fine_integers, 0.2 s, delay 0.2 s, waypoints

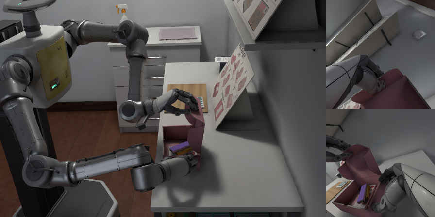R 697 -235 867, -23 86 -46, 96 28 4, 65, tips 12 11 134, 25 92 136, 6 92 135, -11 91 132. L 736 -125 1014, 86 24 -45, -44 -13 -89, 0, tips 18 -45 133, 26 -58 136, 6 -59 136, -11 -59 132. Base. Camera 949 -1261 1659, -24 84 -48, 97 25 -5
69654,-23462,86722,-12676,-17467,-8210,6490,1200,1052,13420,2465,9159,13551,618,9165,13531,-1097,9144,13155,73555,-12474,101403,-17084,12889,-7936,0,1765,-4467,13323,2558,-5822,13564,617,-5892,13575,-1130,-5937,13208,0,0,0

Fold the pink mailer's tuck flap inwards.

69707,-23465,85501,-12901,-17272,-7742,6352,1194,1117,13320,1439,8996,13475,617,9154,13523,-1094,9159,13156,75973,-11840,98403,-16009,12055,-8596,0,1953,-6204,12648,2317,-4655,13075,579,-5229,13278,-1133,-5644,13047,28,65,-9
